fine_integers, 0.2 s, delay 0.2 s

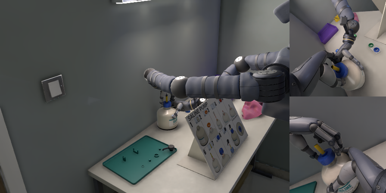R 648 98 86, 31 87 -39, 94 -34 0, 96, tips 14 -19 119, 21 109 122, 4 109 123, -12 108 121, -28 104 102. L 649 97 149, 0 0 -100, 8 100 0, 60, tips 15 -9 125, 24 -84 126, 6 -84 125, -10 -41 62, -22 -40 56. Base. Camera -217 1121 775, 66 -64 -40, -71 -70 -6
64784,9800,8563,-17957,-12656,-11854,9600,1433,-1946,11942,2122,10858,12212,415,10883,12315,-1228,10777,12135,-2808,10401,10216,64948,9729,14875,1271,31385,28,6012,1521,-872,12461,2370,-8390,12584,623,-8378,12547,-1012,-4056,6181,-2159,-4013,5566,0,0,0

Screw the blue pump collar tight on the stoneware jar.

64869,9700,8521,-17968,-12621,-11833,9600,1177,-785,12216,2017,9507,12563,433,10346,12395,-1204,10028,12305,-2806,10485,10227,65170,9895,14867,-5071,31000,65,5934,1539,-969,12462,2366,-8441,12579,619,-8390,12544,-1012,-4049,6515,-2180,-3998,5914,-7,0,3
